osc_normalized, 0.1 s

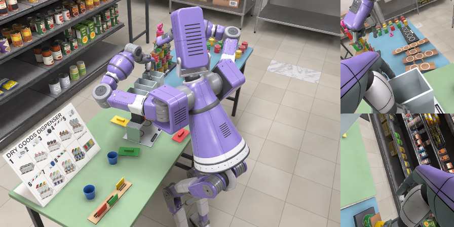R 587 -241 310, 31 -22 -92, 57 82 0, 38, tips 15 10 125, 15 83 126, 6 44 74, -10 40 66. L 442 -48 289, -22 -10 -97, -43 90 0, 35, tips 15 -12 124, 15 -79 126, 7 -45 63, -10 -43 56. Base. Camera -728 929 1248, 56 -54 -63, -68 -74 3

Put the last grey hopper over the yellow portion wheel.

[0.000, 0.000, 0.000, 0.000, 0.000, 0.000, 0.20, 0.000, 0.000, 0.000, 0.000, 0.000, 0.000, 0.000, 0.000, 0.000, 0.000, 0.000, 0.000, -0.001, 0.001, -0.005, 0.000, 0.000, 0.000, 0.58, -0.004, 0.044, 0.009, -0.006, -0.041, 0.009, 0.000, 0.000, 0.000, 0.000, 0.000, 0.000, 0.000, 0.000, 0.000]
